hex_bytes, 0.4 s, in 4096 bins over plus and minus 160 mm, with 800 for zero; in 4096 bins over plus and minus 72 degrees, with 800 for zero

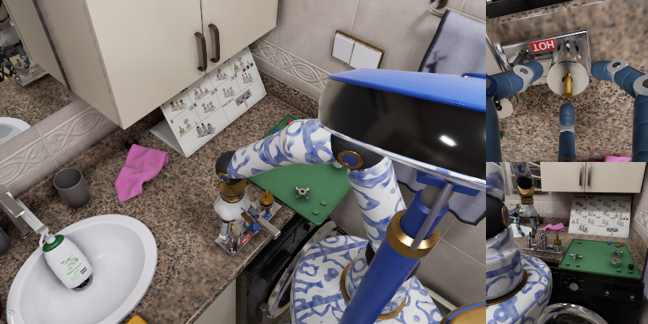R -16 983 587, 0 100 0, -99 0 -14, 55, tips 0 -36 146, 31 18 147, -31 18 146. Base. Camera 1071, 1 77 64, 100 -1 0

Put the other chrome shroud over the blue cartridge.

7536E558E8008008009538007E78018128088017EE808801800800800
